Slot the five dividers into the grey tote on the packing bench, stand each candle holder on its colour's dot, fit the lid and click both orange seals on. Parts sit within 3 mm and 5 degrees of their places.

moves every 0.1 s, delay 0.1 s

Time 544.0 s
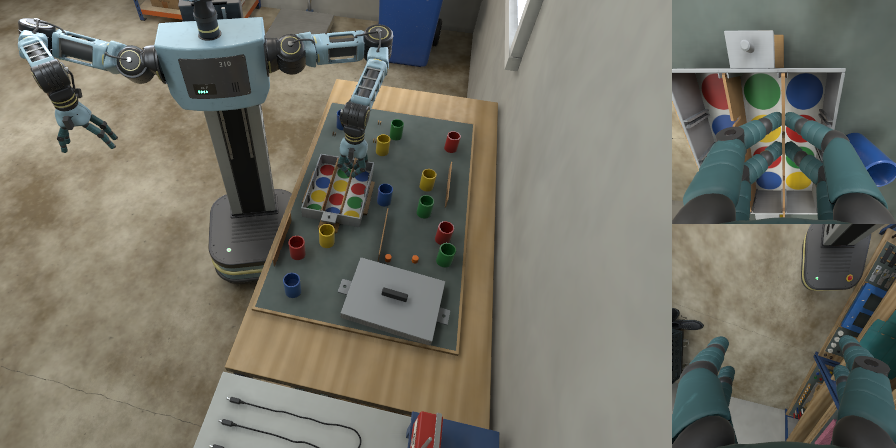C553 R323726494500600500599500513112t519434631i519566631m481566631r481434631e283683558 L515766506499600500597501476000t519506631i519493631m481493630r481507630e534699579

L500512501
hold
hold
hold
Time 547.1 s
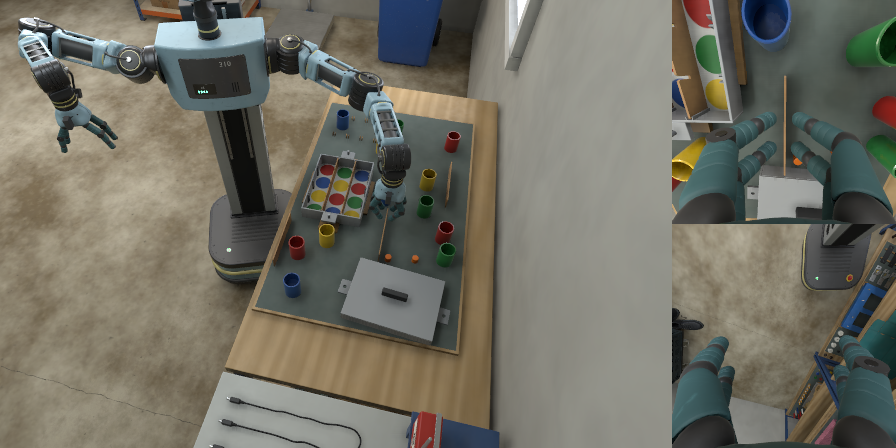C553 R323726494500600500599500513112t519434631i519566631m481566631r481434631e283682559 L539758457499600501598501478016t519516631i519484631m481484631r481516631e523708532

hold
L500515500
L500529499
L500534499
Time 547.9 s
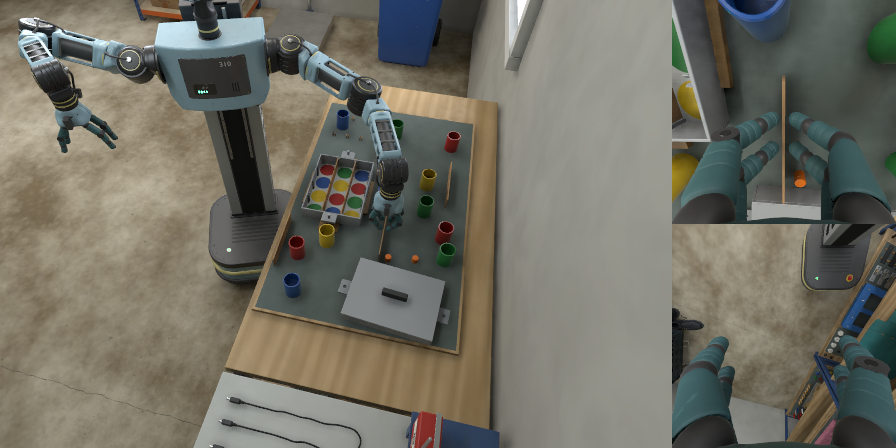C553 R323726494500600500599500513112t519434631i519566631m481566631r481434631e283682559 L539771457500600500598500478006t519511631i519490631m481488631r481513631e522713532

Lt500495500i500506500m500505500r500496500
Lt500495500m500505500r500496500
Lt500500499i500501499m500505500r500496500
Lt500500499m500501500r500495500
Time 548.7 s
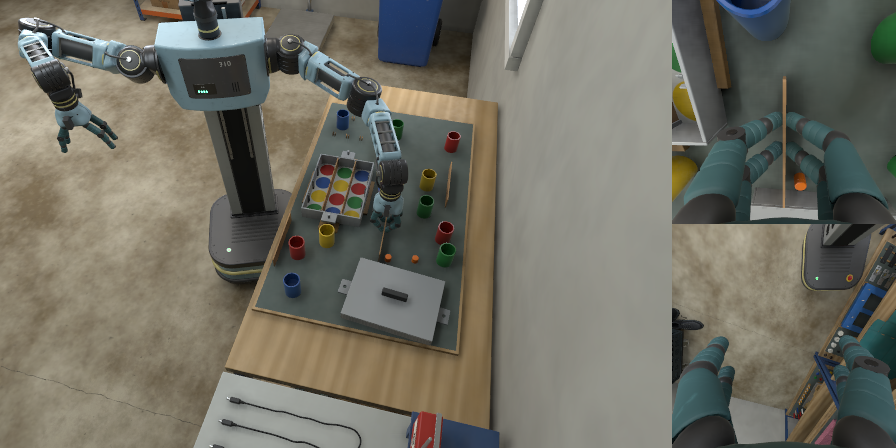C553 R323726494500600500599500513112t519434631i519566631m481566631r481434631e283682559 L539772457500600500598500478000t519507631i519493632m481493631r481508630e522713532

L498477503500502500500t500487494m500518490
L494464505500508500500i500521489
L490458508499514500500r500483491
L487464510499519500500
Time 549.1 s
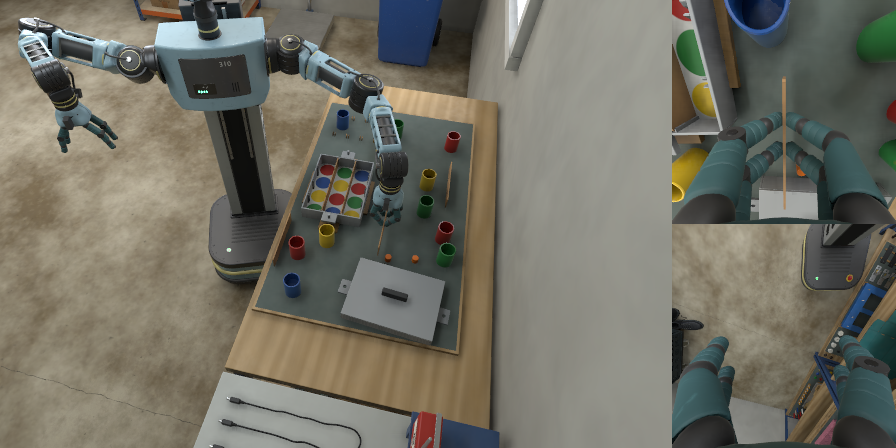C553 R323726494500600500599500513112t519434631i519566631m481566631r481434631e283682559 L538763457500600499596500473000t519507631i519493631m481494630r481507630e523711533

L485474512499522500500
L484485512499523500500
L484492512499523500500
L484497511500523501500
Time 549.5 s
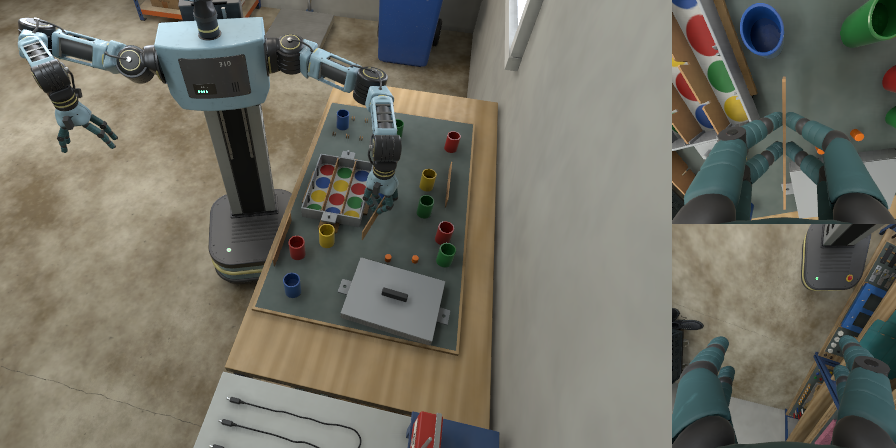C553 R323726494500600500599500513112t519434631i519566631m481566631r481434631e283682559 L532754462500600497584499446000t519507631i519493631m481494630r481508630e527708539

L484499511500523501500
L485499512499523501500
L485499512499523501500
L484500512499523501500
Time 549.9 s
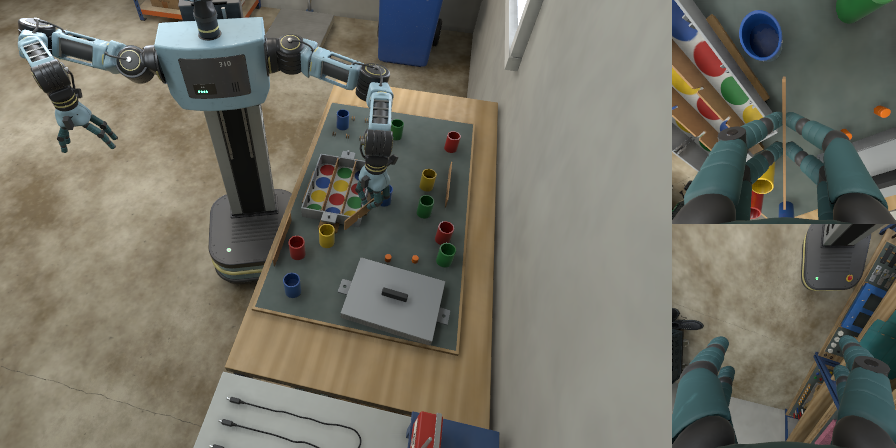C553 R323726494500600500599500513112t519434631i519566631m481566631r481434631e283682559 L527754465499600497568498427000t519507631i519493631m481494630r481508630e529708542

L484500512500522501500
L484500512500522501500
L484499511499523501500
L484499511499523501500
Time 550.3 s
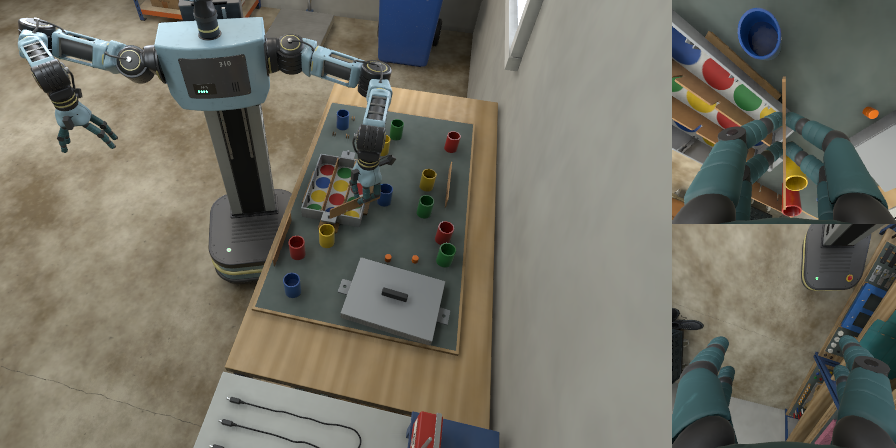C553 R323726494500600500599500513112t519434631i519566631m481566631r481434631e283682559 L522754469497600497546499411000t519507631i519493631m481494630r481508630e530708546

L485499512499523501500
L485500512500523501500
L485500512500523501500
L484500511500522501500
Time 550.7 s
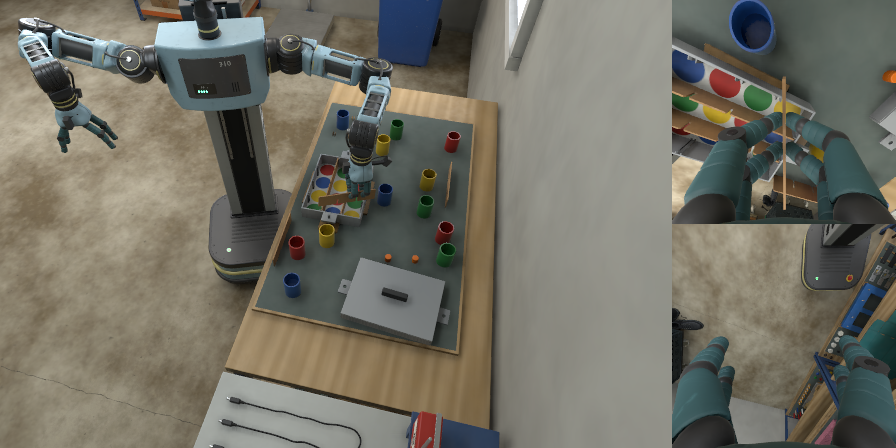C553 R323726494500600500599500513112t519434631i519566631m481566631r481434631e283682559 L516754473496600497519498402000t519507631i519493631m481494630r481508630e532708549

L484500511500522501500
L485501511500522501500
L486502511500521502500
L488504509500517502500
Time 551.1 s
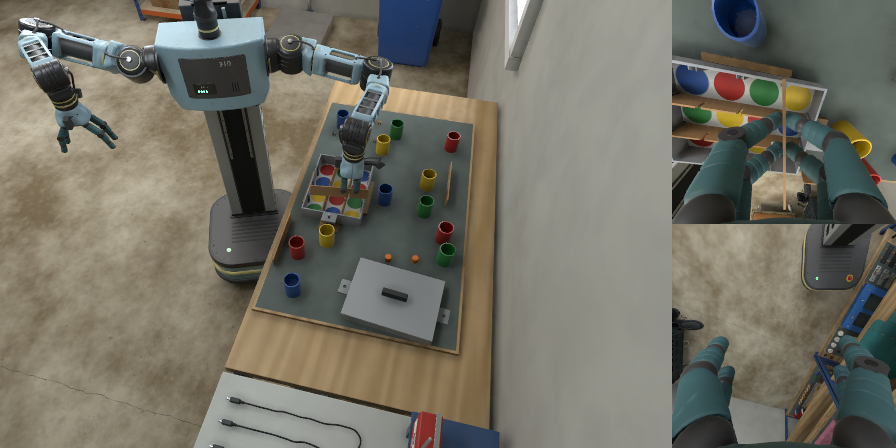C553 R323726494500600500599500513112t519434631i519566631m481566631r481434631e283682558 L510755477494600498488498401000t519507631i519493631m481494630r481508630e532707552

L491505507500513501500
hold
hold
L500500501
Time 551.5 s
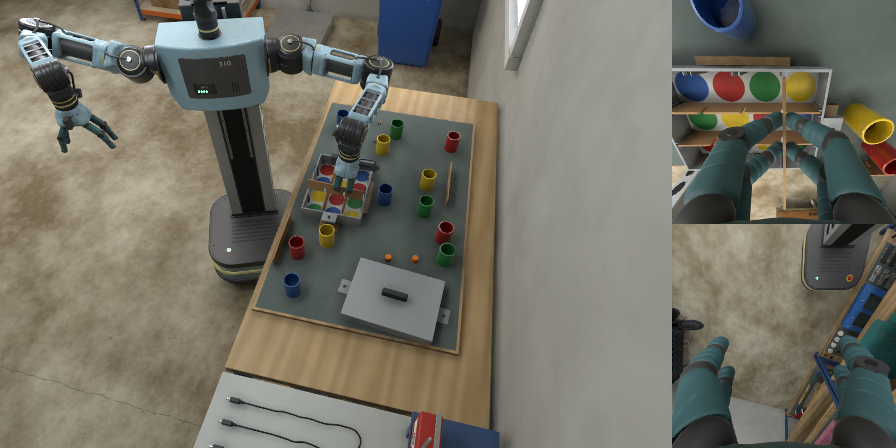C553 R323726494500600500599500513112t519434631i519566631m481566631r481434631e283682558 L508756478493600499477498403000t519507631i519493631m481494630r481508630e532708552

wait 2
L500505501502501500500
L500509501503501500500
L500512501503501499500
L500511500
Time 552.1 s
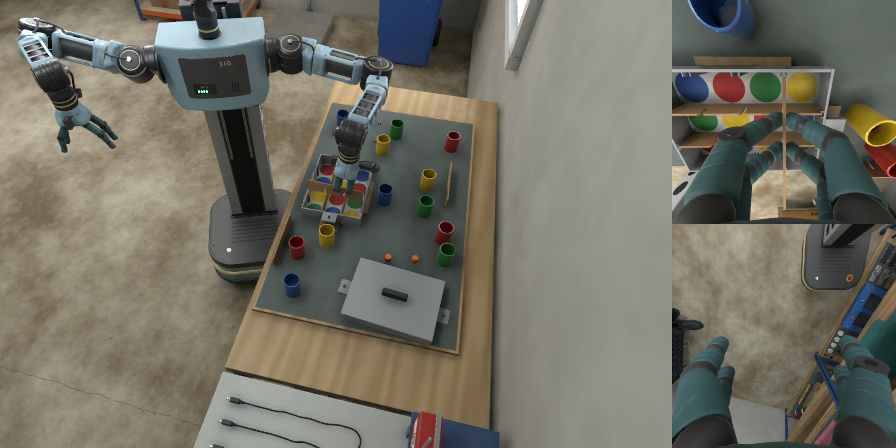C553 R323726494500600500599500513112t519434631i519566631m481566631r481434631e283682559 L508758478493600502476500403000t519507631i519493631m481494630r481508630e532709551

L502509500
L504505500
L504503500
L502502501499500499500
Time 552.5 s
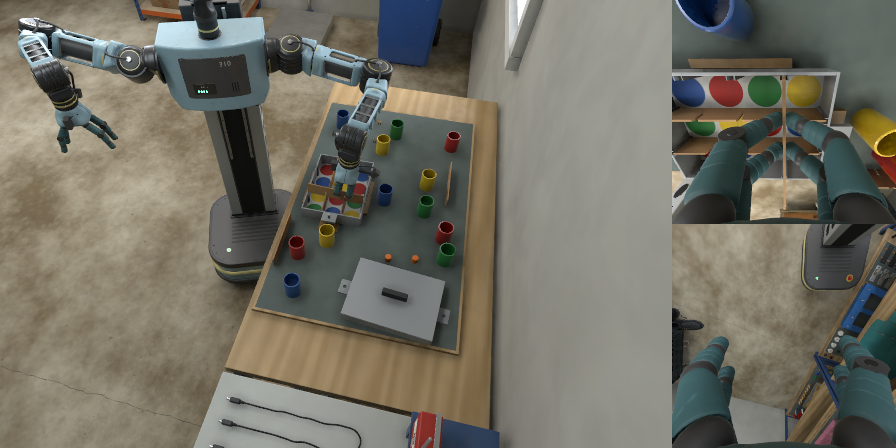C553 R323726494500600500599500513112t519434631i519566631m481566631r481434631e283682559 L509761478493600503476501403000t519507631i519493632m481494630r481508630e532709551

L500503501499500497500
L499505501498500495500
L498509501499500495500
L497513502499500496500
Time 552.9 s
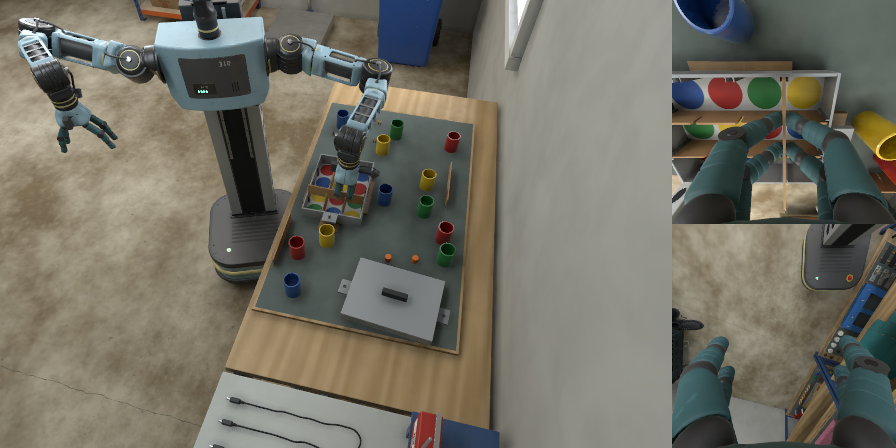C553 R323726494500600500599500513112t519434631i519566631m481566631r481434631e283682558 L509762478496600502476501403000t519507631i519493632m481494630r481508630e532709551

L498517501
L499518501
L499516501e500500499
L499511501
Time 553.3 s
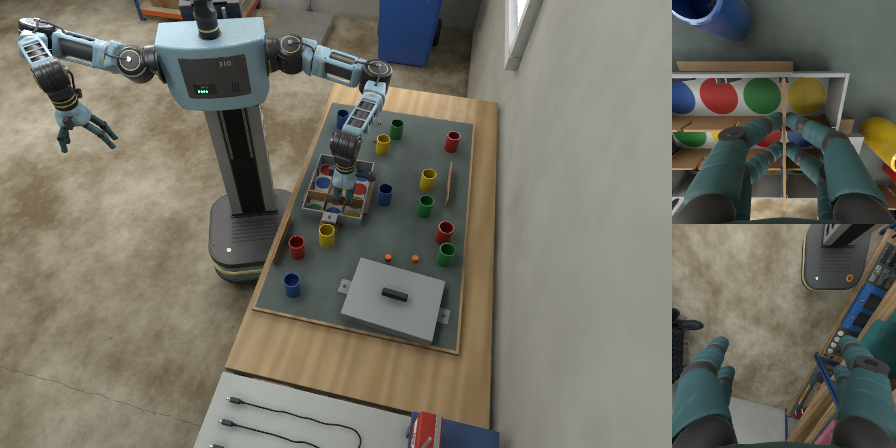C553 R323726494500600500599500513112t519434631i519566631m481566631r481434631e283682558 L508768478500600501476501403000t519507631i519493632m481494631r481507630e532711550

L499506501
hold
L500500501
hold
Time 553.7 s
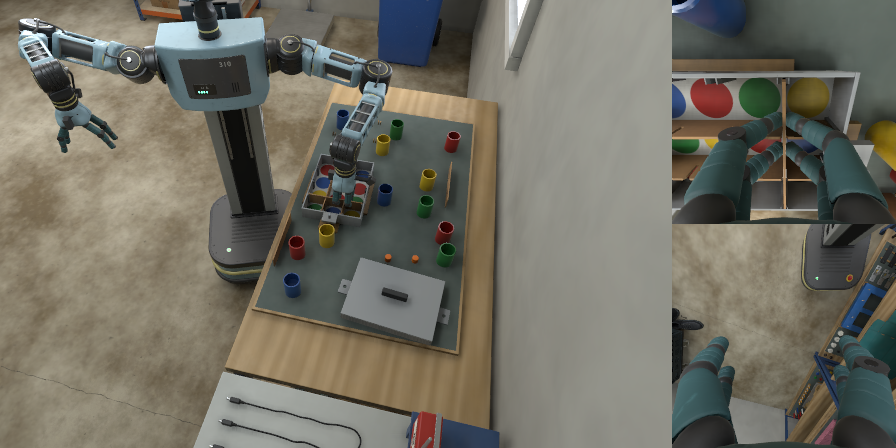C553 R323726494500600500599500513112t519434631i519566631m481566631r481434631e283683558 L508771478500600501476501403000t519507631i519493632m481494630r481508630e532710550

hold
Lt500494498i500511495m500509496r500491496
L500499501t501500500i500501500m500499500r500500501
Lt500502500i500498500m500498500r500502500
Lt500504500i500496500m500496500r500504500
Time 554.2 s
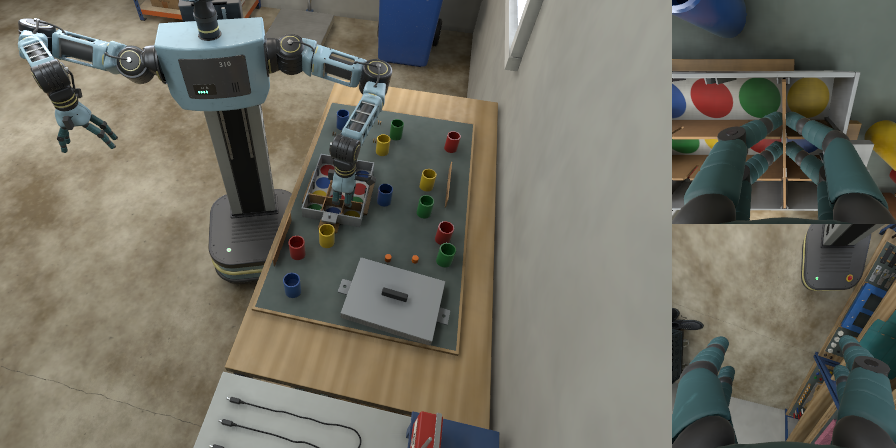C553 R323726494500600500599500513112t519434631i519566631m481566631r481434631e283683558 L508770478500600501476501403000t519508631i519492632m481492631r481509631e532710550

Lt500507499i500492499m500493499r500507499
Li500492499m500494500r500507500
Lt500504500i500495499r500503500
L500497501
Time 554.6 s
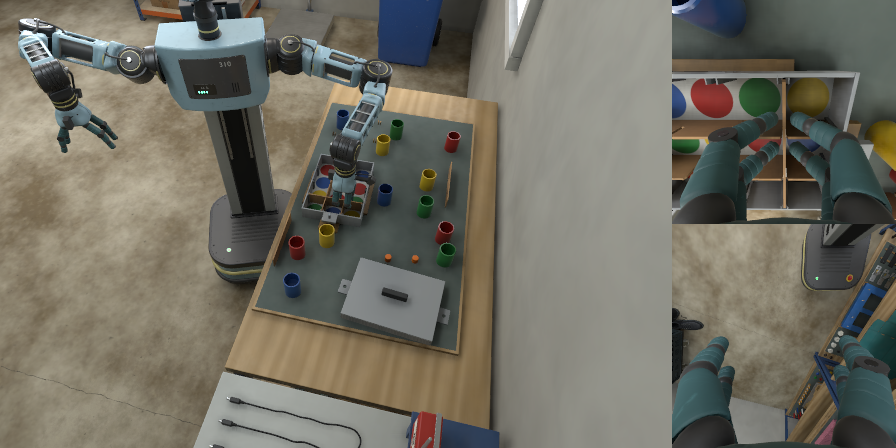C553 R323726494500600500599500513112t519434631i519566631m481566631r481434631e283683558 L508770478500600501476501403013t519515631i519485631m481486631r481515631e532710550

L499489500500499500500
L496479498500496500500i500501500
L490473495500490500500
L484473492500484500500t500501500i500499500m500498500r500501500
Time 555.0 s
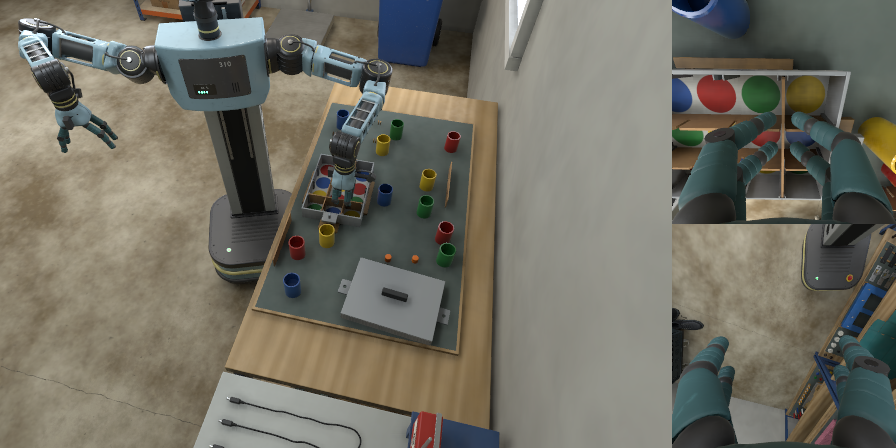C553 R323726494500600500599500513112t519434631i519566631m481566631r481434631e283683558 L507766478500600501479501402015t519515631i519485631m481486631r481515631e532710550

L479478489500480500500i500499500
L478485488500478500500
L478492488500477500500
L478496488500477500500
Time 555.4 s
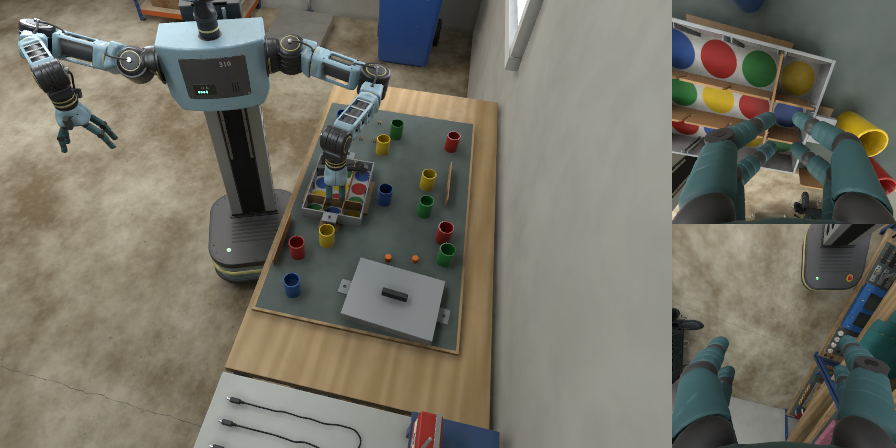C553 R323726494500600500599500513112t519434631i519566631m481566631r481434631e283683558 L500759474500600501503501400016t519516631i519484631m481484631r481516631e530709545

L478498488500477500500
L478499488499478500500
L479499488499478500500
L479499488499477500500
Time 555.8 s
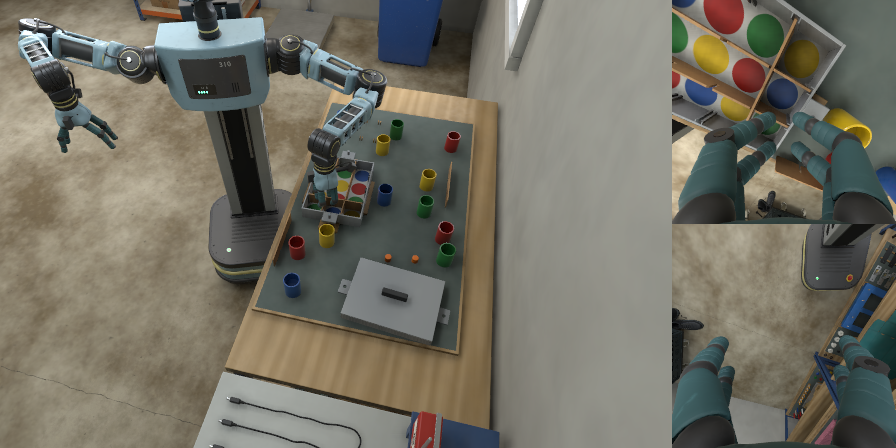C553 R323726494500600500599500513112t519434631i519566631m481566631r481434631e283683558 L492758469500600500534501406017t519516631i519484631m481484631r481516631e526711537

L478499489500477500500
L478500489500478500500
L478500488500478500500
L478500488499478500500
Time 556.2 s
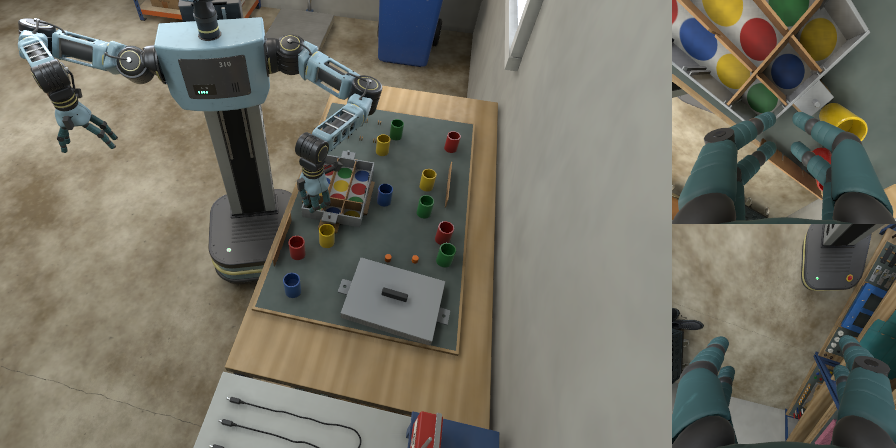C553 R323726494500600500599500513112t519434631i519566631m481566631r481434631e283683558 L485758465500600501555501417017t519516631i519484631m481484631r481516631e523712532

L478499488499477500500
L478499489499477500500
L479499488499478501500
L479500488500478500500
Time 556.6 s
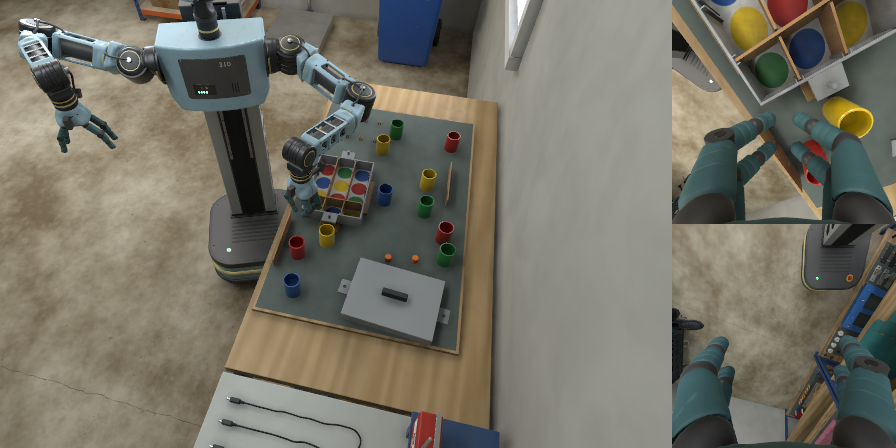C553 R323726494500600500599500513112t519434631i519566631m481566631r481434631e283683559 L476758460500600500578500438017t519516631i519484631m481484631r481516631e516713524

L479500488500478500500
L479500489500477500500
L479499489499478500500
L481499490499479500500
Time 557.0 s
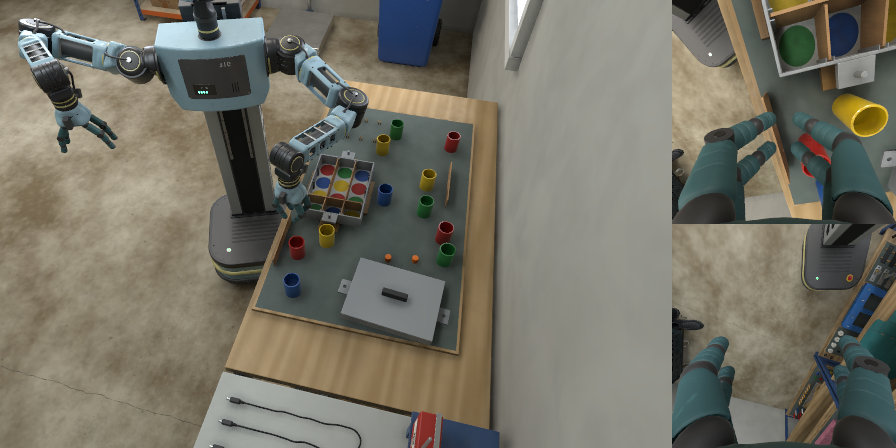C553 R323726494500600500599500513112t519434631i519566631m481566631r481434631e283683559 L469758456500600500591500459017t519516631i519484631m481484631r481516631e512713520

L484499492499483500500
L489499494500488500500
L494499497
hold
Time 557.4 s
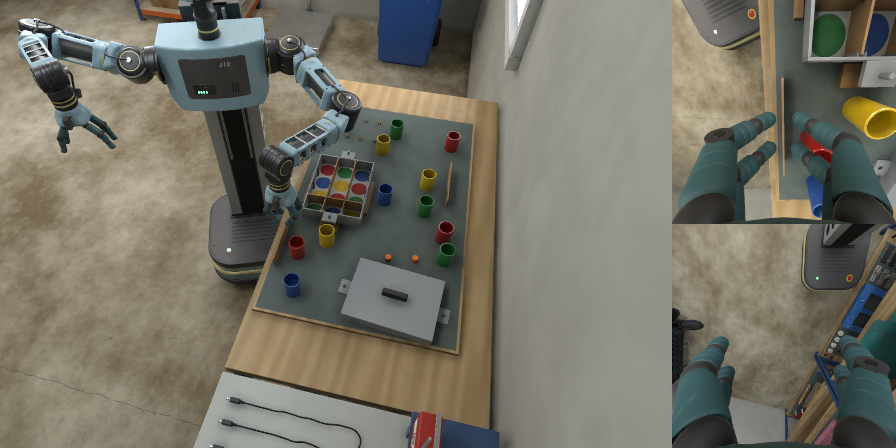C553 R323726494500600500599500513112t519434631i519566631m481566631r481434631e283683559 L463758453500600500597500478017t519516631i519484631m481484631r481516631e506714515

L500500501499499500500
hold
hold
L501514501500501501500
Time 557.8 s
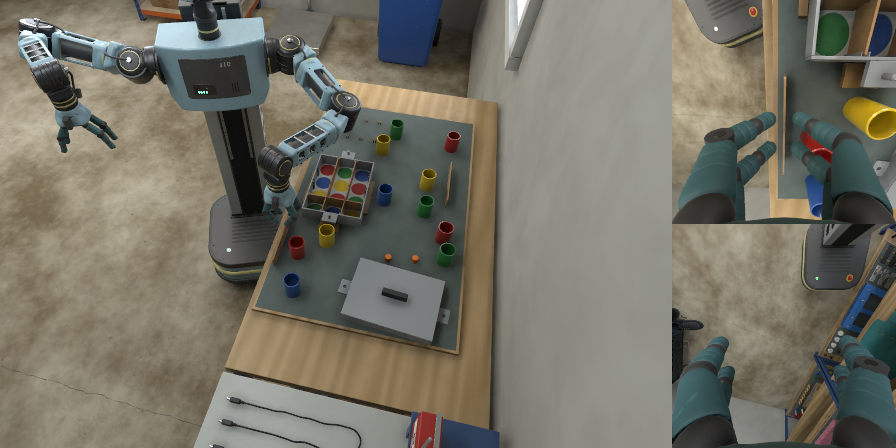C553 R323726494500600500599500513112t519434631i519566631m481566631r481434631e283683559 L463758452500600500598500479017t519516631i519484631m481484631r481516631e506714515

L501528500
L501534500
L501529501t500495500i500505500m500504500r500496500
L500519501
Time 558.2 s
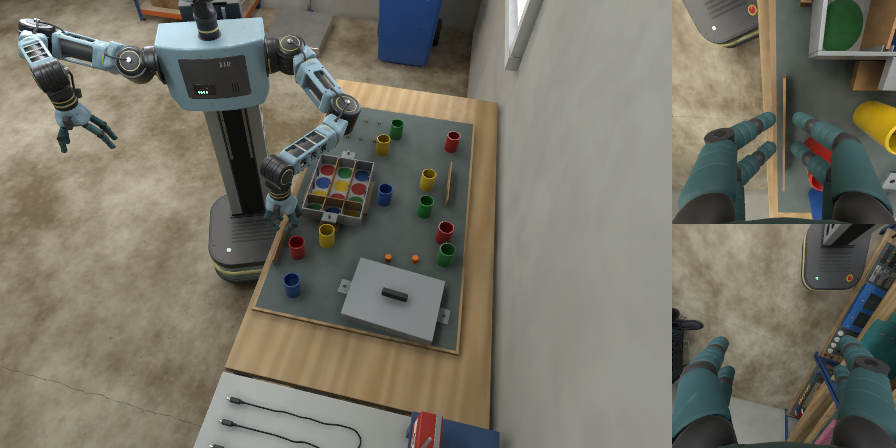C553 R323726494500600500599500513112t519434631i519566631m481566631r481434631e283683559 L463767452500600500597500478016t519516631i519484631m481484631r481516631e506717516

L500511502t500495500m500504500r500496500
L500505501t500495500i500505500m500505500r500496500
L501502501t500495500i500505500r500496500
Lt500495500i500505500m500504500r500496500
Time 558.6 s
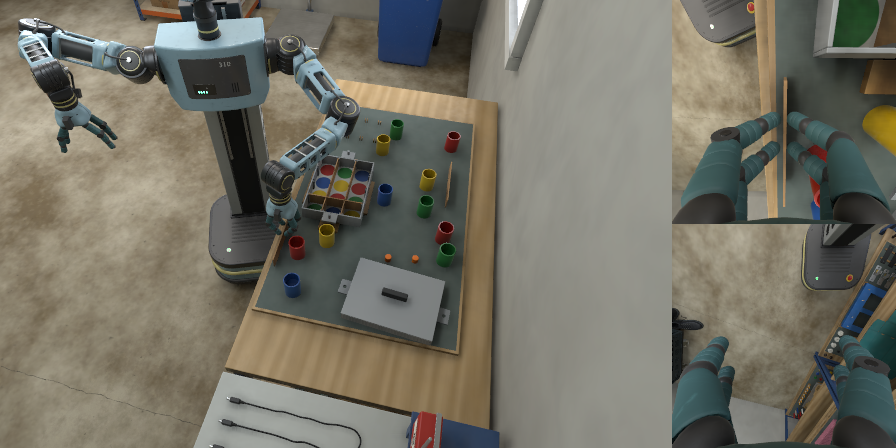C553 R323726494500600500599500513112t519434631i519566631m481566631r481434631e283683559 L463771452500600500597500478004t519510631i519490631m481489631r481511631e506719516

Lt500495500i500505500m500505500r500496500
Lt500500499i500499500r500496500
Lt500498499i500502499m500501500r500499500
Lt500493497i500510496m500508497r500493497
L501498502t500488495i500517492m500515492r500486493
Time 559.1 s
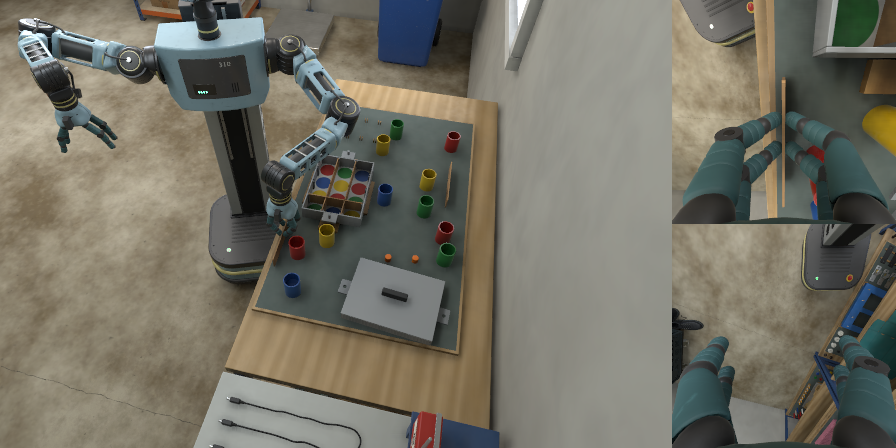C553 R323726494500600500599500513112t519434631i519566631m481566631r481434631e283683559 L463771452500600500597500478000t519507631i519491631m481492632r481508631e506719516

L501489502500501500500t500486493i500521489m500519489r500482490
L503478504500502500500m500518490
L509465511500508500500
L516459518499513500500
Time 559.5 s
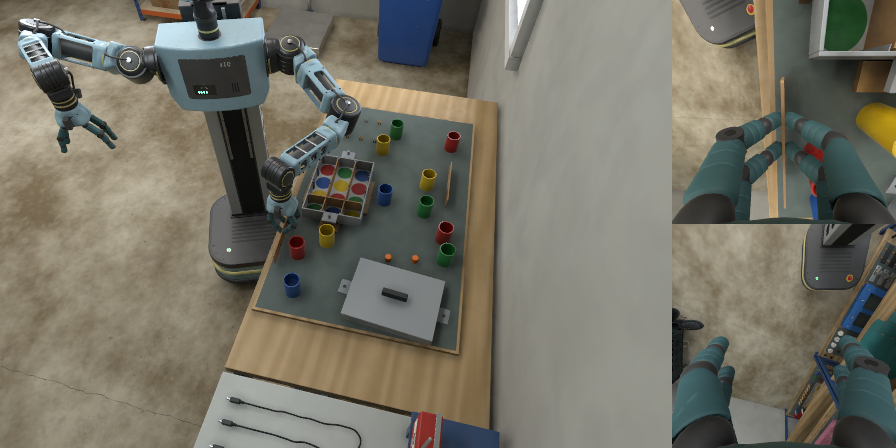C553 R323726494500600500599500513112t519434631i519566631m481566631r481434631e283683559 L464765453500600500597500474000t519506631i519492631m481493631r481507630e508716517

L522463524499518500500
L525474528499521500500
L526485529500523501500
L527492529500523501500
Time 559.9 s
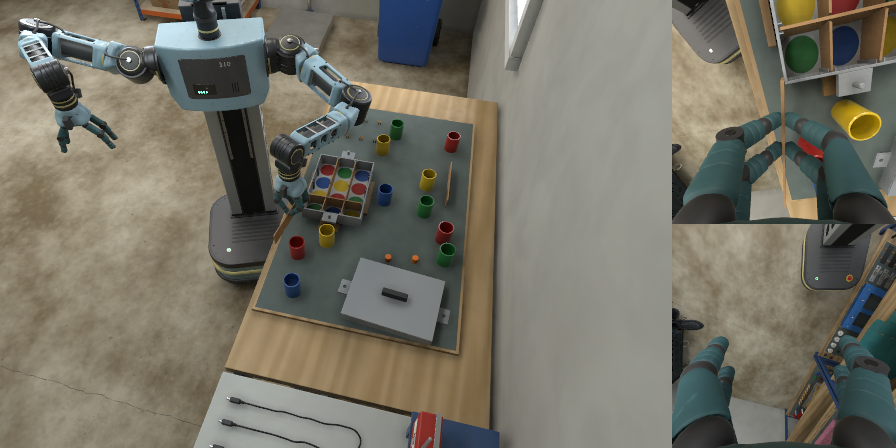C553 R323726494500600500599500513112t519434631i519566631m481566631r481434631e283683559 L472755462499600498588500452000t519506631i519492631m481493631r481507630e517713524

L527496529500523501500
L527498529500523500500
L526499529500523500500
L526500529500523501500
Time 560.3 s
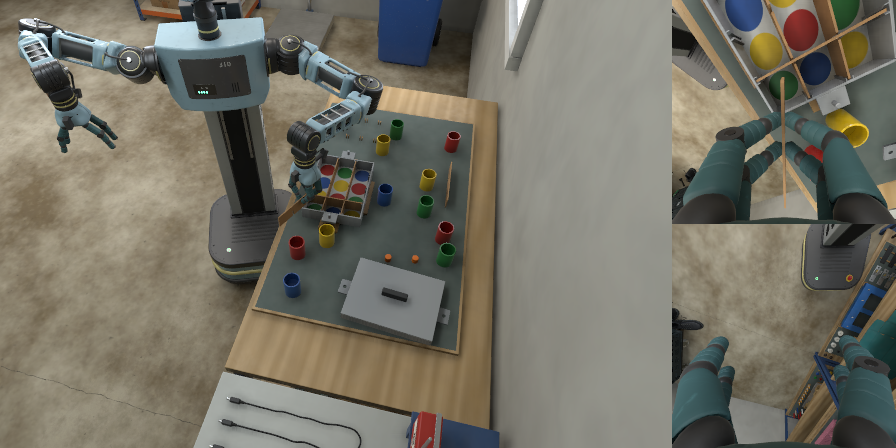C553 R323726494500600500599500513112t519434631i519566631m481566631r481434631e283683559 L481754470498600498574500432000t519506631i519492631m481493631r481507630e523712533

L526500529500523501500
L526500529500523501500
L526500529500523500500
L525500529500523501500
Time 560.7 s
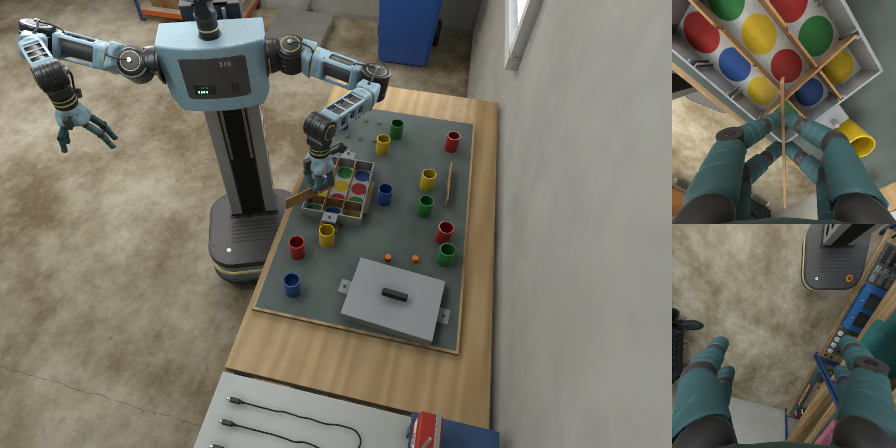C553 R323726494500600500599500513112t519434631i519566631m481566631r481434631e283683558 L490754480496600498552500414000t519506631i519492631m481493631r481507630e530710545

L525500529500523501500
L526500529500523501500
L526500528500523501500
L525499528500523501500
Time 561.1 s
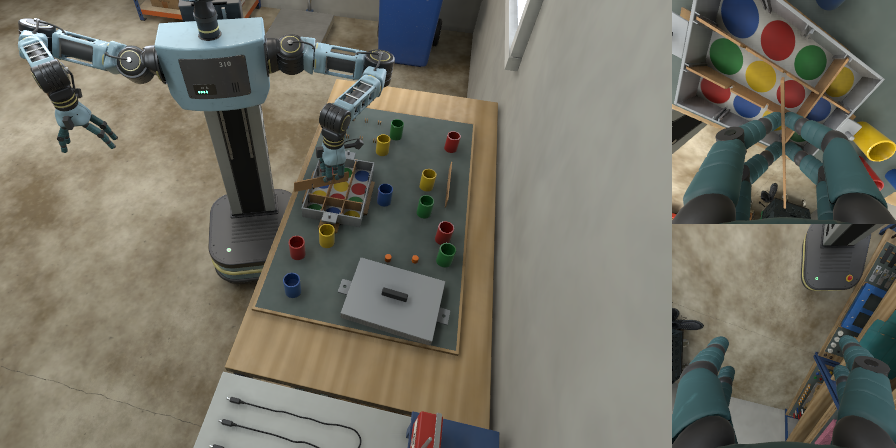C553 R323726494500600500599500513112t519434631i519566631m481566631r481434631e283683558 L500754491494600499522500403000t519506631i519492631m481493631r481507630e534705562

L525500529500523501500
L525501529500523500500
L525501528500522500500
L524502526501521500500t500488495
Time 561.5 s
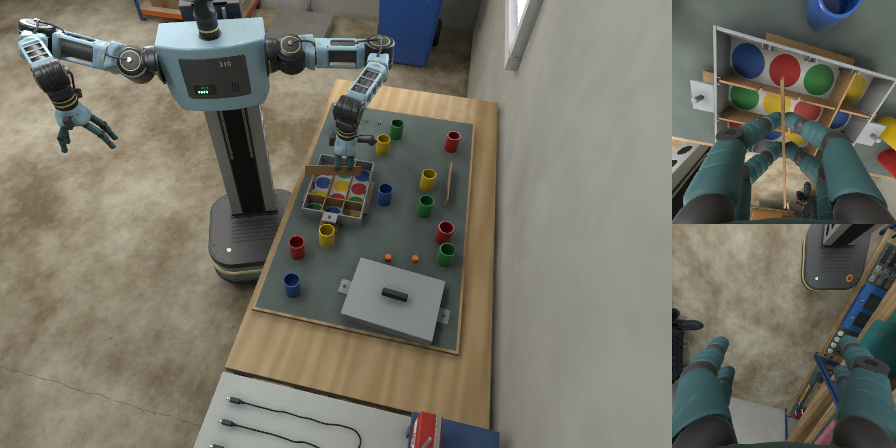C553 R323726494500600500599500513112t519434631i519566631m481566631r481434631e283683558 L509754501494600500495500400000t519506631i519492631m481493631r481507630e535701574

L519504522501517501500
L514505516501512501500
L508504509500507500500
hold
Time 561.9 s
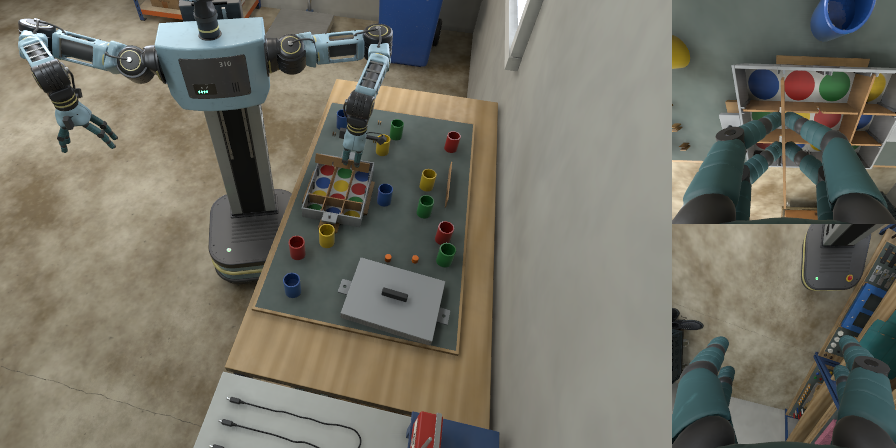C553 R323726494500600500599500513112t519434631i519566631m481566631r481434631e283683558 L515756507493600502478500402000t519506631i519492631m481493631r481507630e534698581

hold
hold
L500504501500501500500
L500509502
L500512502500501500500
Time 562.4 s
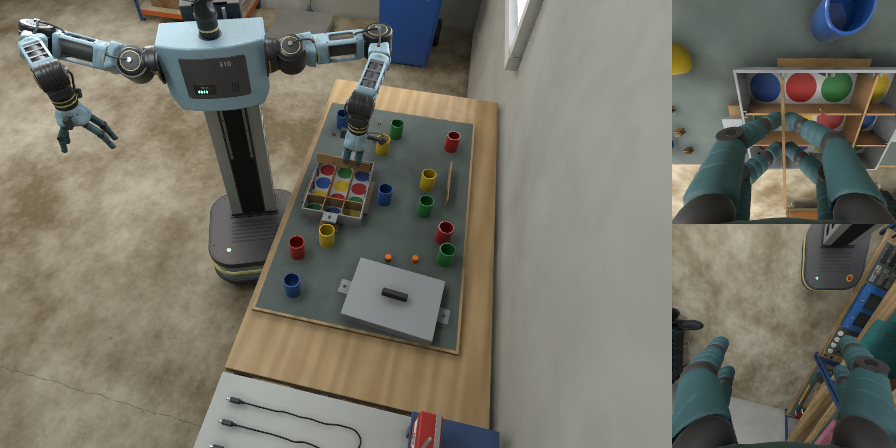C553 R323726494500600500599500513112t519434631i519566631m481566631r481434631e283683558 L515756507493600502477500403000t519506631i519492631m481493631r481507630e534698581

L500511501
L502508500
L504505500
L503503500499500499500
